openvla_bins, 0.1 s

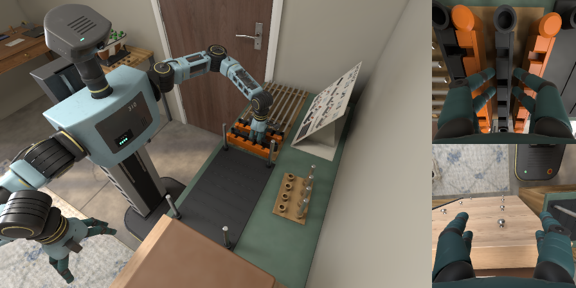R -331 272 567, 7 66 75, 55 -65 52, 112, tips 19 -66 131, 19 66 131, -19 66 131, -19 -66 131. L 201 -27 1051, 7 66 75, -50 68 -54, 28, tips 19 23 131, 19 -22 131, -19 -22 131, -19 22 131. Base. Camera 835, -7 -66 -75

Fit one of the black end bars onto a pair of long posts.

128 128 128 128 128 128 255 128 128 128 128 128 128 128 128 128 128 128 128 128 128 128 128 128 128 49 128 123 128 128 132 128 128 131 128 128 124 128 128 128 128
